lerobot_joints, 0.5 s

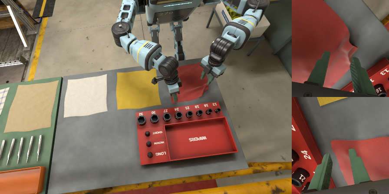R joints 127 21 -91 66 -94 69 -45, 713 -109 34, 33 18 -93, -94 1 -33, 30. L joints 134 17 -95 71 -87 81 -7, 651 72 67, 18 -8 -98, 87 48 12, 36. Torso joints 278. Base. Camera 1029 -267 775, -42 0 -91, 12 99 -6
{"right_j1.pos": 127.0, "right_j2.pos": 21.0, "right_j3.pos": -91.2, "right_j4.pos": 66.1, "right_j5.pos": -94.4, "right_j6.pos": 69.0, "right_j7.pos": -45.3, "right_grip.pos": 27, "left_j1.pos": 134.0, "left_j2.pos": 17.0, "left_j3.pos": -94.8, "left_j4.pos": 71.3, "left_j5.pos": -87.0, "left_j6.pos": 80.8, "left_j7.pos": -7.0, "left_grip.pos": 33, "t1.pos": 278.1, "forward.pos": 0.0, "left.pos": 0.0, "turn_left.pos": 0.0}

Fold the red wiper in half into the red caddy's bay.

{"right_j1.pos": 130.1, "right_j2.pos": 18.9, "right_j3.pos": -89.9, "right_j4.pos": 62.3, "right_j5.pos": -89.9, "right_j6.pos": 76.9, "right_j7.pos": -47.5, "right_grip.pos": 27, "left_j1.pos": 134.3, "left_j2.pos": 18.3, "left_j3.pos": -93.9, "left_j4.pos": 72.6, "left_j5.pos": -85.1, "left_j6.pos": 83.2, "left_j7.pos": -14.4, "left_grip.pos": 33, "t1.pos": 278.1, "forward.pos": 0.0, "left.pos": 0.0, "turn_left.pos": 0.0}
